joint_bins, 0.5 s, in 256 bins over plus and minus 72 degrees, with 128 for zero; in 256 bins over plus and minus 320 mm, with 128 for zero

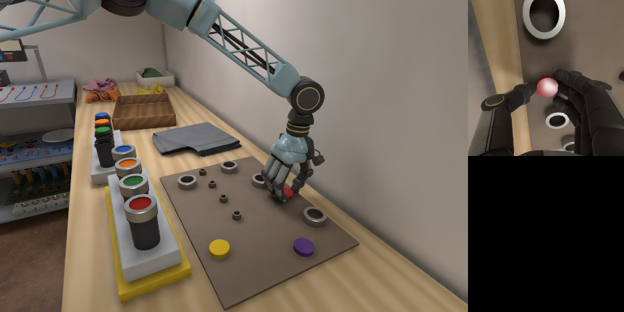R joints 30 71 -44 74 -129 -58 -24, 532 -646 838, -3 4 -100, -52 85 5, 41, tips 0 -30 176, 30 25 177, 0 34 179, -30 26 177. Torso joints 582. Camera -123 -554 1279, 88 9 -46, 11 -99 2

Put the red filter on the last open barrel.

111 111 123 153 127 131 128 44 128 128 128 128 127 128 128 128 128 128 128 128 128
